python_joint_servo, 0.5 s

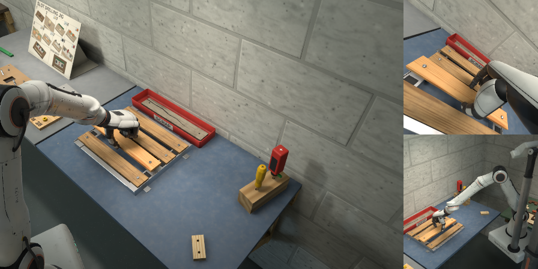R joints -52 25 110 -65 28 78, 488 455 931, -1 -1 -100, 96 29 -1, 30, tips 23 31 176, 22 102 178, 9 64 89, -15 61 80, -31 59 72. Torso joints 568. Base. Camera 251 -463 1875, 39 59 -71, 84 -54 2
arm.servo_j([-0.910, 0.444, 1.925, -1.135, 0.487, 1.366])
arm.gripper.move(0.030)
arm.move_thumb(0.023, 0.031, 0.176)
arm.move_index(0.022, 0.102, 0.178)
arm.move_middle(0.009, 0.064, 0.089)
arm.move_ring(-0.015, 0.061, 0.080)
arm.move_little(-0.031, 0.059, 0.072)
torso.move(0.568)
base.move(0.000, 0.000, 0.000)

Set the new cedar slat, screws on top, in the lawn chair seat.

arm.servo_j([-0.908, 0.470, 1.927, -1.201, 0.478, 1.423])
arm.gripper.move(0.015)
arm.move_thumb(0.024, 0.050, 0.172)
arm.move_index(0.024, 0.083, 0.174)
arm.move_ring(-0.015, 0.062, 0.079)
arm.move_little(-0.030, 0.059, 0.072)
